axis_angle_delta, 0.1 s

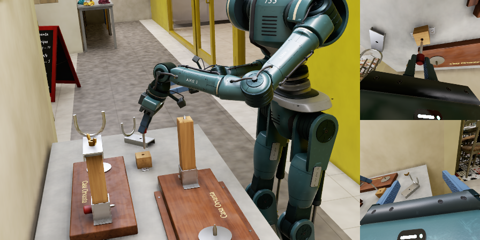R 380 -273 997, 98 -13 -13, -13 -99 -2, 110. L 574 4 957, 36 -24 -90, 59 80 3, 21. Base. Camera 924 1339 1477, -32 -88 -34, -93 36 -6

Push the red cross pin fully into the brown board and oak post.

right position: 0.0 0.0 0.0
left position: -3.4 1.7 2.0; rotation: 0.37 -0.49 -0.79 13.3; gripper: 0.0
base: 0.0 0.0 0.0
